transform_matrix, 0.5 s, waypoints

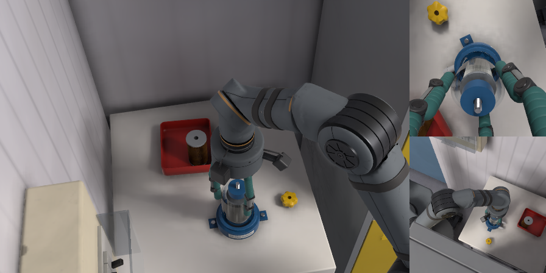R 506 218 113, 0 0 -100, -95 -31 0, 70. Camera -72 317 1089, 61 -4 -79, -14 -99 -5
matrix: 0.308 -0.951 0.005 0.506 -0.952 -0.308 0.000 0.218 0.002 -0.005 -1.000 0.113; gripper: 0.070

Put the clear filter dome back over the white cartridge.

matrix: 0.309 -0.951 -0.002 0.505 -0.951 -0.309 0.001 0.218 -0.002 0.002 -1.000 0.112; gripper: 0.084
